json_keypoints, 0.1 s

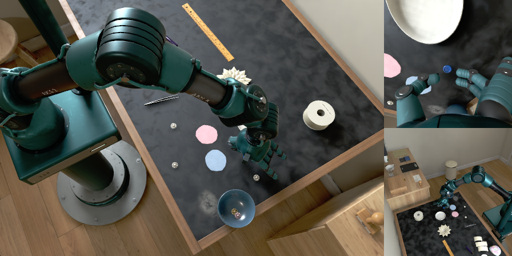R 408 522 27, 2 1 -100, 82 56 3, 31, tips 0 -25 128, 35 102 129, 12 24 131, -12 24 131, -35 101 131. Camera 583 220 962, -33 19 -92, 49 87 0
{"arm": {"points": [405.0, 520.2, 146.7, 386.8, 507.5, 26.0, 428.7, 536.2, 27.4], "thumb": [0.0, -25.4, 128.4], "index": [34.5, 102.4, 129.4], "middle": [11.5, 23.7, 130.9], "ring": [-11.5, 23.6, 130.8], "little": [-34.5, 100.8, 130.9]}}

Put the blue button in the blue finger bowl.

{"arm": {"points": [405.7, 520.3, 144.2, 386.7, 507.5, 23.7, 428.7, 536.2, 24.8], "thumb": [0.0, -25.8, 128.5], "index": [34.5, 102.4, 129.5], "middle": [11.5, 23.7, 130.8], "ring": [-11.5, 23.0, 130.7], "little": [-34.5, 103.3, 128.3]}}
